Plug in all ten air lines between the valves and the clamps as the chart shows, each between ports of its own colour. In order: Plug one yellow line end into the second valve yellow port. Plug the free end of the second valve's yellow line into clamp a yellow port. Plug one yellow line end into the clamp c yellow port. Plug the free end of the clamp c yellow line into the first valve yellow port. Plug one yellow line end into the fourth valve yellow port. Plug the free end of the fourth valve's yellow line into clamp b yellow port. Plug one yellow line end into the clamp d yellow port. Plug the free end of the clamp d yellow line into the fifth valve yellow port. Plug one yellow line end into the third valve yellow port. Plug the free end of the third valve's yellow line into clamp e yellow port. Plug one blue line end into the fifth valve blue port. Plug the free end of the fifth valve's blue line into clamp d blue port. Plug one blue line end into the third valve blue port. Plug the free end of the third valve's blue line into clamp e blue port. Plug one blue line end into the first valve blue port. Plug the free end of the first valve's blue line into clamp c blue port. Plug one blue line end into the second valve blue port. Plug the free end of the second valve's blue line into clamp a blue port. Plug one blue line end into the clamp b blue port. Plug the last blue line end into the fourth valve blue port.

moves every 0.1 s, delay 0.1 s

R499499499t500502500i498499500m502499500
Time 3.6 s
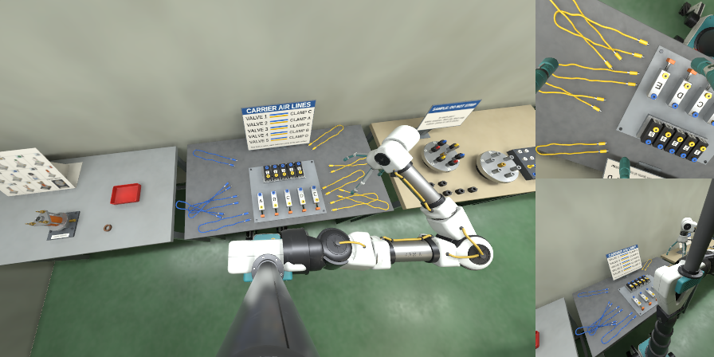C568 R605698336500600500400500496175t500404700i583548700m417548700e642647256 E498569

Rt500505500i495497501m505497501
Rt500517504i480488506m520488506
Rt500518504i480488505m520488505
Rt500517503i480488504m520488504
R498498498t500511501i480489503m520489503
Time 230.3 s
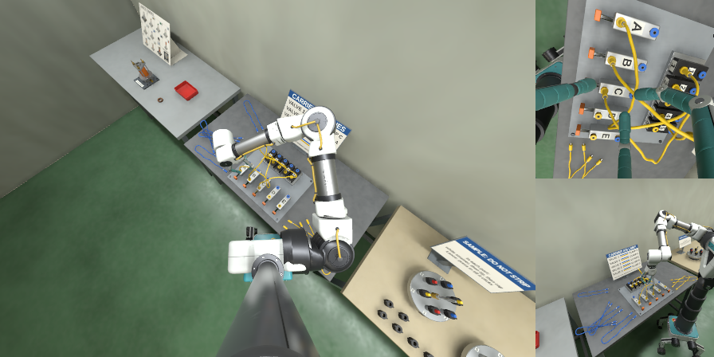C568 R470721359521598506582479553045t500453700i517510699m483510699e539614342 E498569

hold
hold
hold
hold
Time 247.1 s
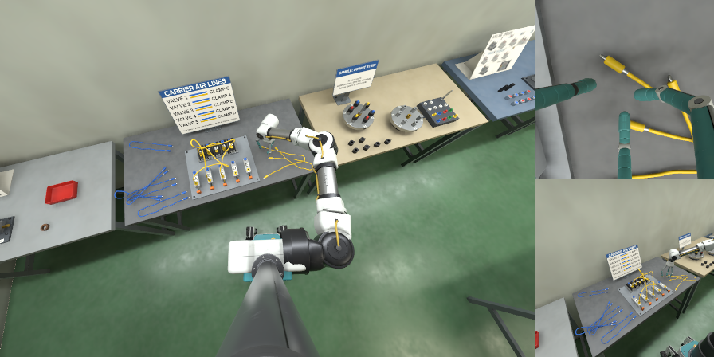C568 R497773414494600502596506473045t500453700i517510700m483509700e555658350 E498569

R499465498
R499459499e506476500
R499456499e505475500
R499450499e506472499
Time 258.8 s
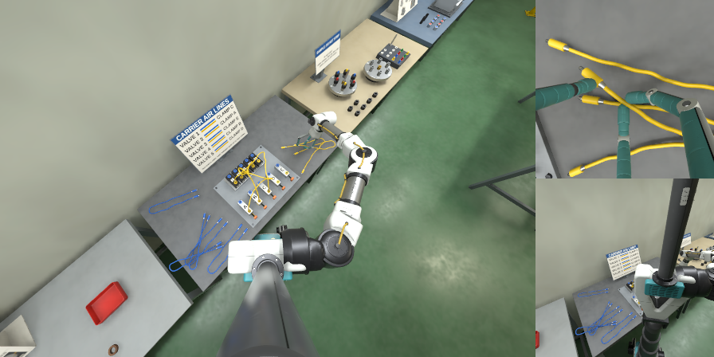C568 R561774420473596499596527506029t500453700i508503700m493503699e594666337 E498569

R505498481500476499500
R505498481499477499500
R504498480499477500500e500501500
R504499480500476500500
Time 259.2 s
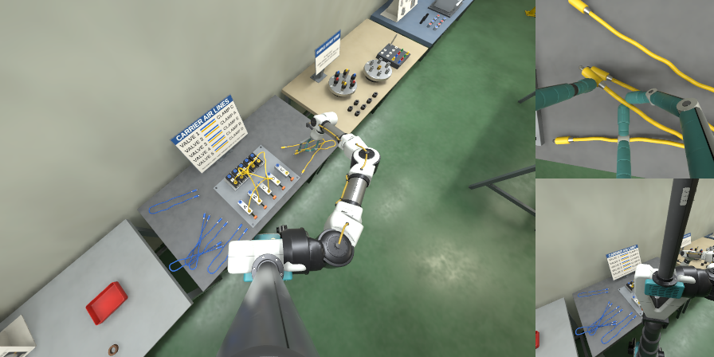C568 R563774415475597493592526530029t500453700i508503700m493503699e595666336 E498569

R504499481500476500500
R504499481500477500500
R503501482500479500500
R502506485500482499500
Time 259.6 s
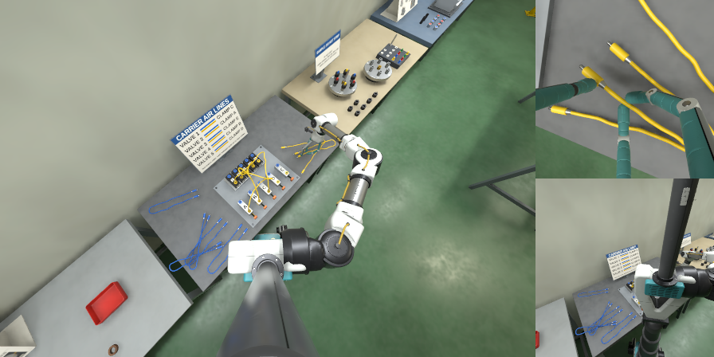C568 R565774407478597485578526556029t500453700i508503700m493503699e597666335 E498569

R502511488500486499500
R501516492
R500518496
R499513498
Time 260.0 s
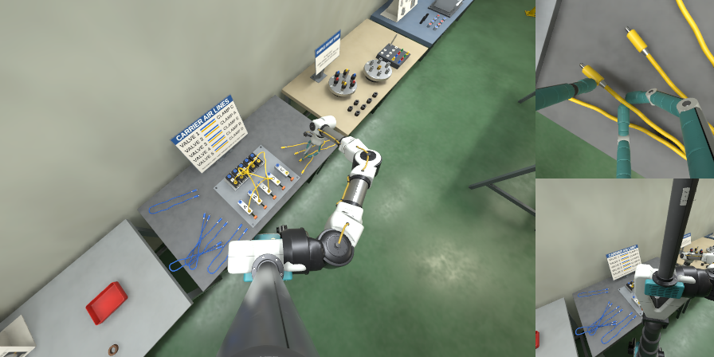C568 R566780404481597483571526566029t500453700i508503700m493503699e596669335 E498569

hold
hold
hold
Ri504505499m495505500
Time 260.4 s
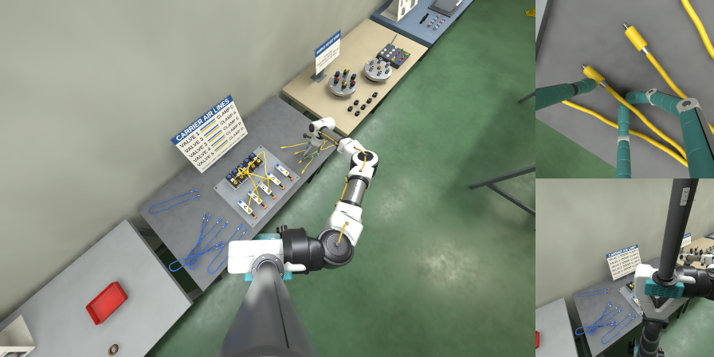C568 R566781404481597483571526566029t500453700i508503700m493503699e596670335 E498569

Ri504504499
Ri505504500m494504500
Ri507504501m493504501
Rm495503500
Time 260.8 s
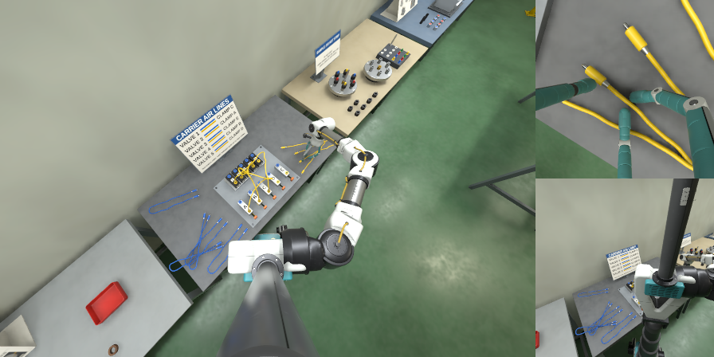C568 R566781404481597483571526566040t500453700i514508699m486508699e596670335 E498569

Ri503502500
hold
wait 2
R499492499
R498486500e499492502
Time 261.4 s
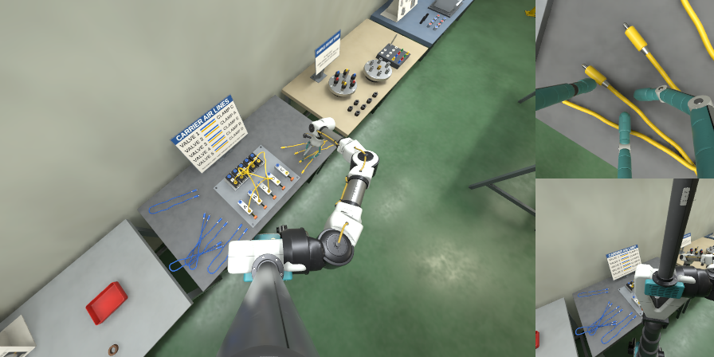C568 R566781404481597483571526566045t500453700i517510700m483510699e596670335 E498569

R497483504503500497500
R495485508505500495500
R494488512507500492500
R494492514508500491500
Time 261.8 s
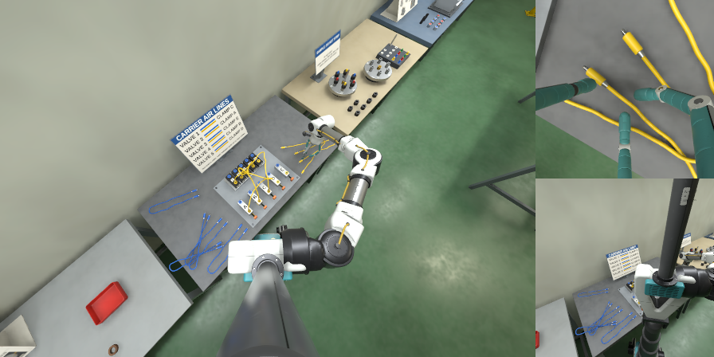C568 R565777407485598486572521566045t500453700i517510700m483510699e597666335 E498569

R494493514508500491500
R494495512507500493500
R495496508505500495500
hold
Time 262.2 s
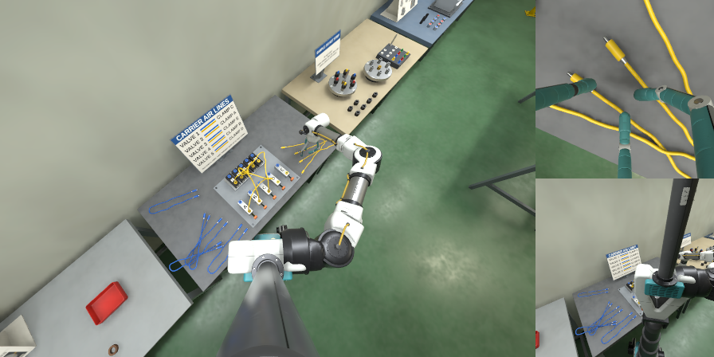C568 R564775412494600495573508568045t500453700i517510700m483510699e596663336 E498569

hold
hold
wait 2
R499487498
R499475498
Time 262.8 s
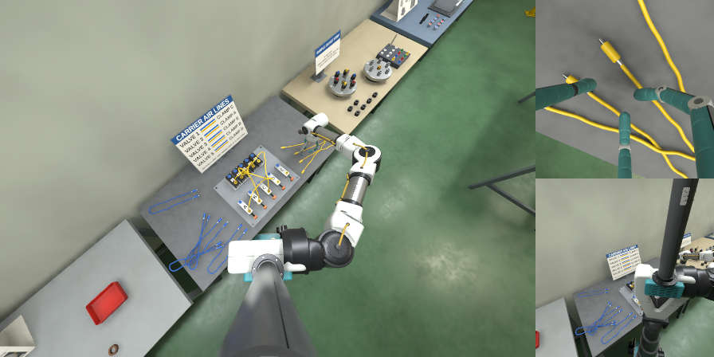C568 R564775413496600496573506568045t500453700i517510700m483510699e595662336 E498569

R499463499
R499458498e507480498
R499451498e507477498
R499446498e508474496
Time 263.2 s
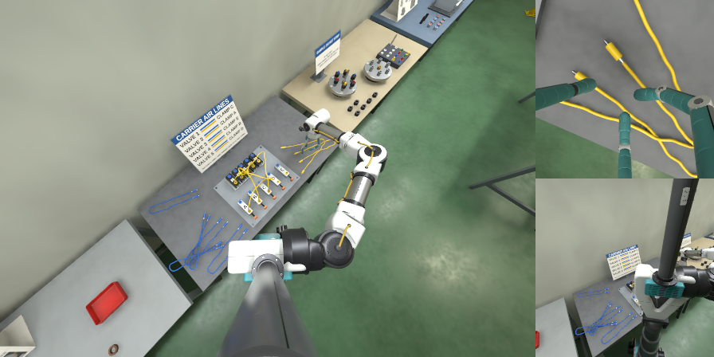C568 R564763413495600496573506568045t500453700i517510700m483510699e599655335 E498569

R499441497499499500500e508474494
R498439493499499501500e510473492
R494443481497496503500e513475490
R490452467495493504500
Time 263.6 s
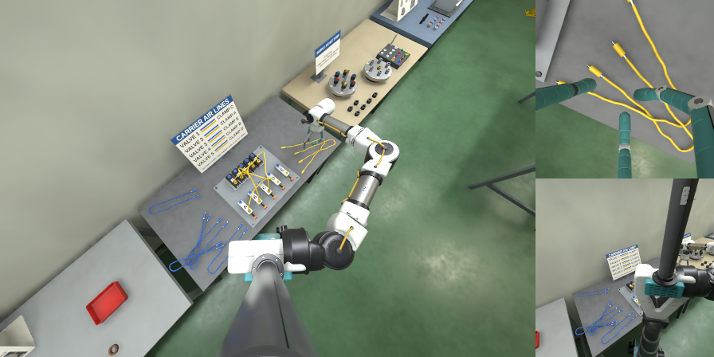C568 R564747412495600496573506568045t500453700i517510700m483510699e602648333 E498569

R487468452493490506500
R484485444491488507500
R484504443491487507500
R485518449491489506500e513509489
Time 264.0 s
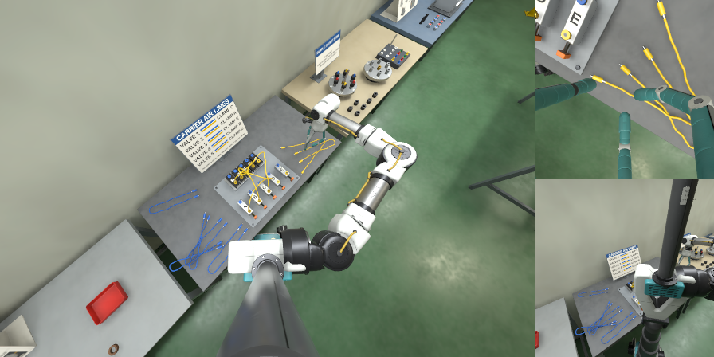C568 R559734396489599488563517576045t500453700i517510700m483510699e611643325 E498569

R488532462493492504500
R492540475495495503500
R495544487
R497545494
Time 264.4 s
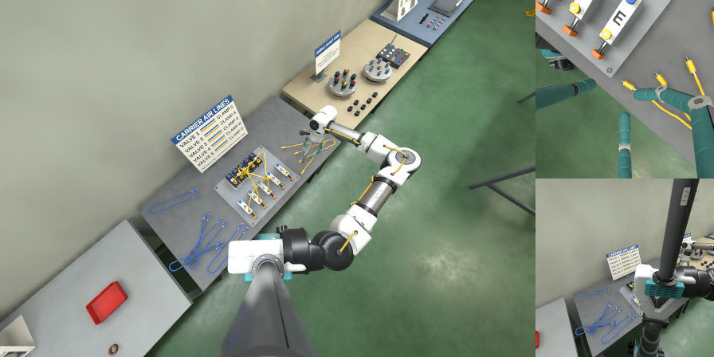C568 R555745383486597479555525580045t500453700i517510700m483510699e613648324 E498569

R498545497e493520507
R499545498e493520506
R499544499e491520508
R499543499
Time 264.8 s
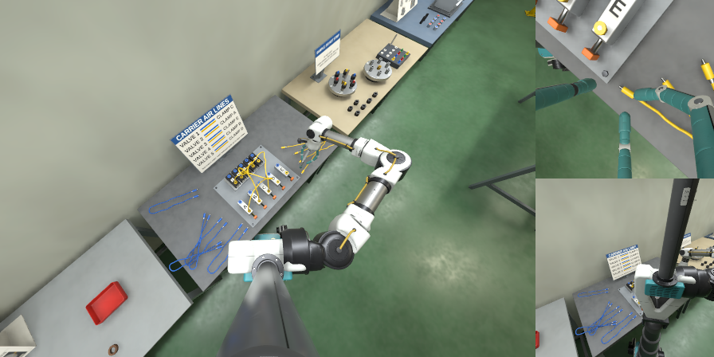C568 R555759382486596478554526580045t500453700i517510700m483510699e611653326 E498569

R499540499
R500532499
R499520499
R499509498
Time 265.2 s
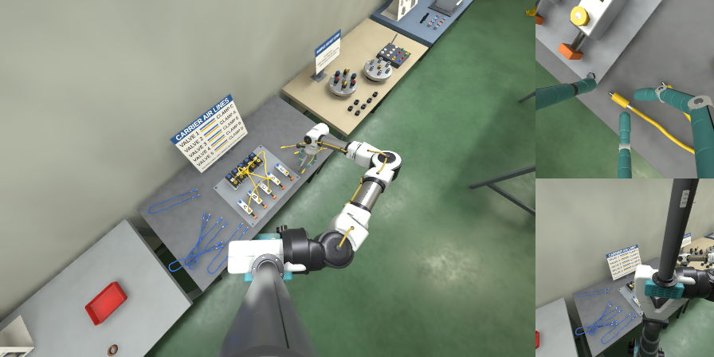C568 R555772382485596478554526580045t500453700i517510700m483510699e608659328 E498569

hold
hold
hold
hold
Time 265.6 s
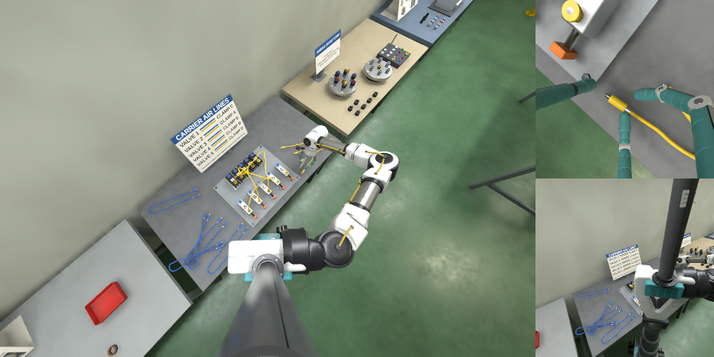C568 R555775382485597478554526580045t500453700i517510700m483510699e608660328 E498569

hold
R499499500
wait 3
Ri496498500m504498500
hold
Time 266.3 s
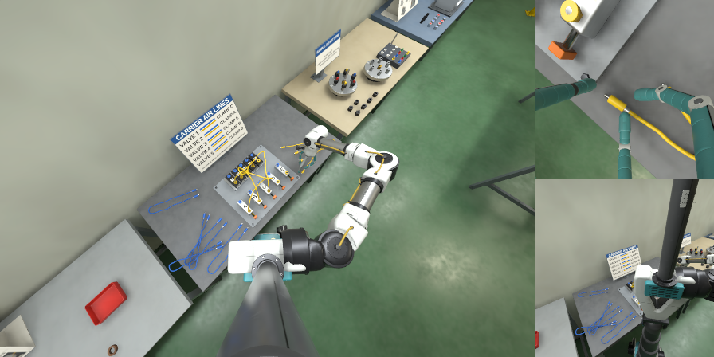C568 R555775382485597478554526580044t500453700i516510700m483510699e607660328 E498569

Ri497498500
hold
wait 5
R505501498
R510504498
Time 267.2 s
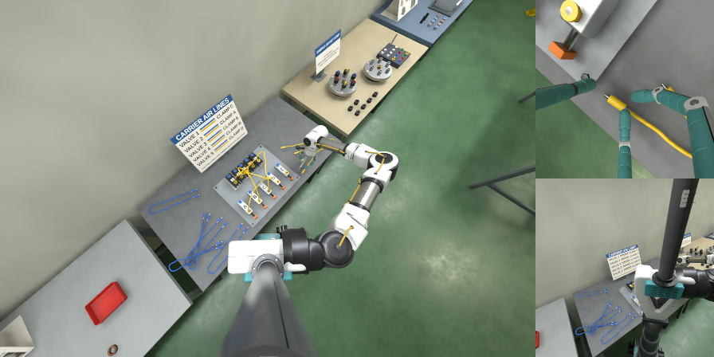C568 R555775382485597478554526580039t500453700i513508699m487508699e608660328 E498569

R514506498499500501500
R513507499
R508508499
R503508498
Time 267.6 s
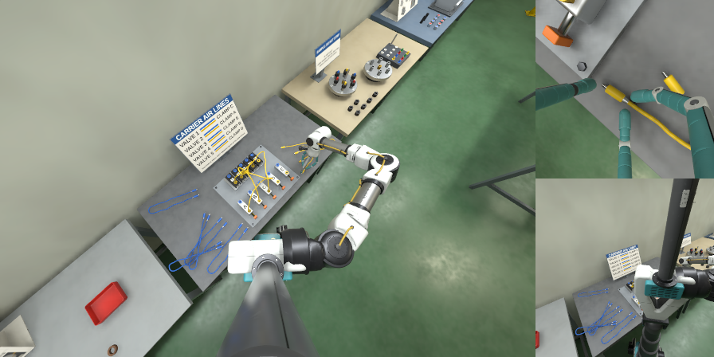C568 R560777382485596478554527580039t500453700i513508699m487508699e609662327 E498569

R501508498
R499507499
R499505499
hold
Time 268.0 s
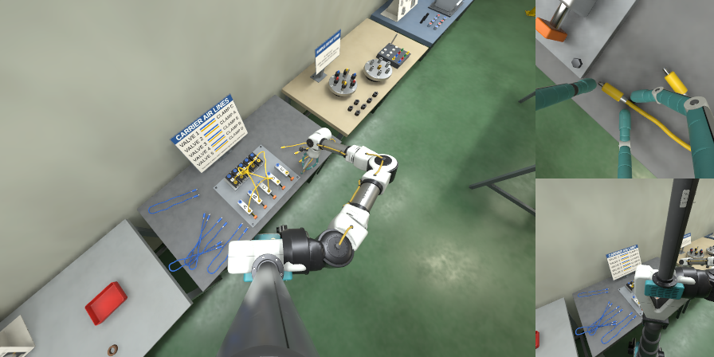C568 R560781382484596477554527580039t500453700i513508699m487508699e608663327 E498569

hold
hold
Ri493496500m506496500
hold
Ri494497499m505497500
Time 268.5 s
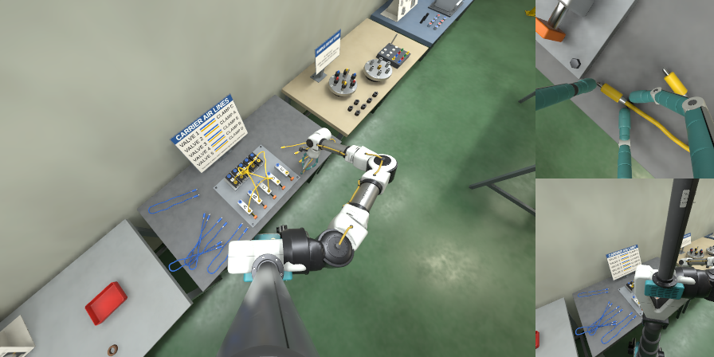C568 R560781382485596477554527580034t500453700i510505699m490506699e608664327 E498569

hold
Ri497499499
hold
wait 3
R499490499
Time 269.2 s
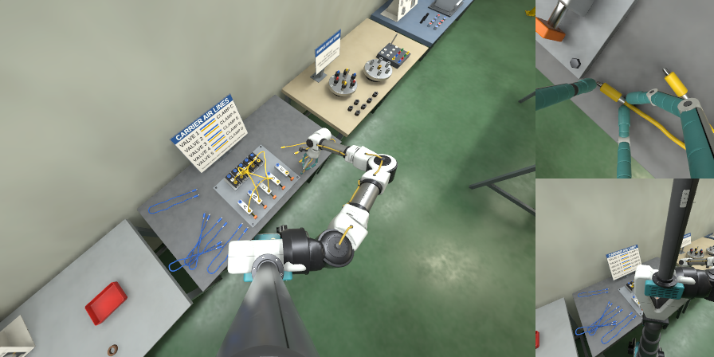C568 R560781382485596477554527580031t500453700i508504700m491504700e608664327 E498569

R497482500500501500500
R492479506501505499500
R484482511501509499500
R477489519501513499500e486497512
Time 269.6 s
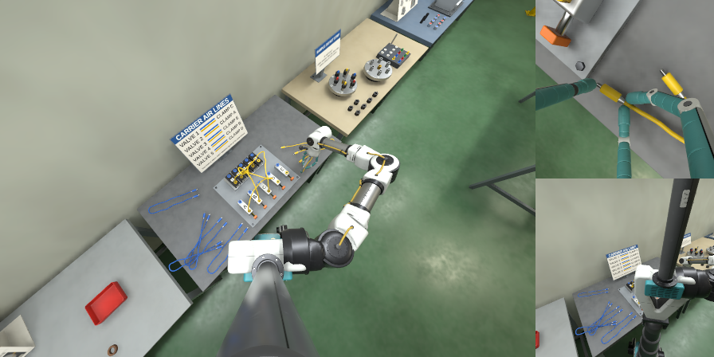C568 R559776383484596478557527578031t500453700i508504700m491504700e609662327 E498569

R473494523500516500500e480500516
R471497525500518500500
R471498526500518500500
R470499525501518500500
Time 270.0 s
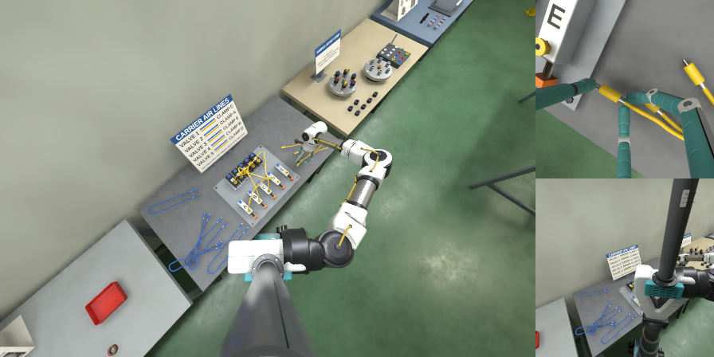C568 R549775392480596482572527564031t500453700i508504700m491504700e601662333 E498569

R471500525501518500500
R475503521501516500500
R480508516501512500500
R488514510501507500500
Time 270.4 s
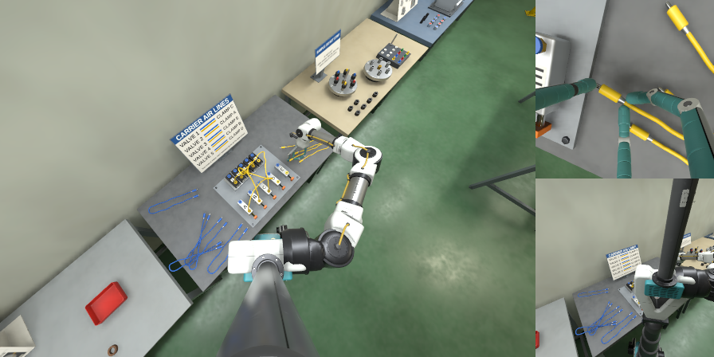C568 R540776401477596487583526549031t500453700i508504700m491504700e594664337 E498569

R494516504
R498512500
R499505499500501500500
hold
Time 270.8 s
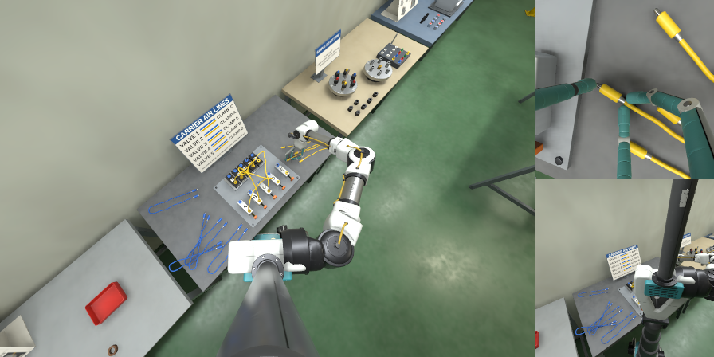C568 R539781402477596487584526547031t500453700i508504700m491504700e592667337 E498569

hold
hold
Ri505504500m494504500
Rm495504500
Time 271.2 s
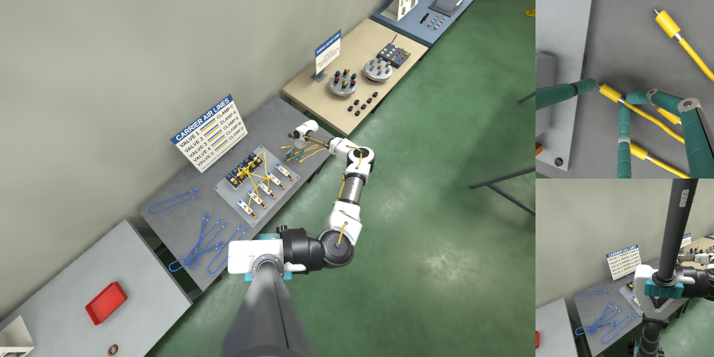C568 R539781402477596487585526546031t500453700i508504700m491504700e592667338 E498569

Ri506504500m494504500
Ri506503500m496503500
hold
hold
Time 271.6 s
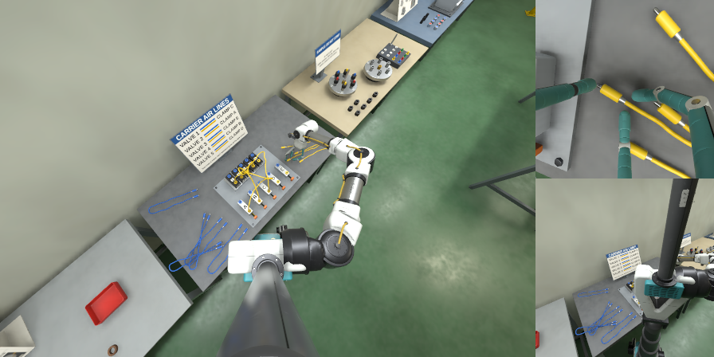C568 R539781402477596487585526546044t500453700i517509700m483510700e592667338 E498569

hold
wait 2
R499492499
R500486498501500499500e504490499
R503483495502500496500
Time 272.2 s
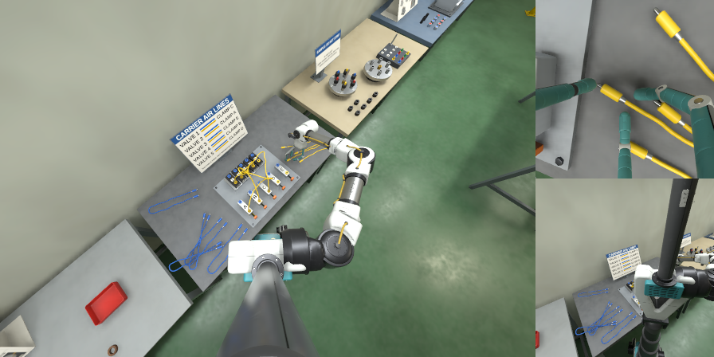C568 R539779402477597488585526546045t500453700i517510700m483510700e592666337 E498569

R506485490504500493500
R509489487505500491500
R510491486506500489500
R510494486506500489500
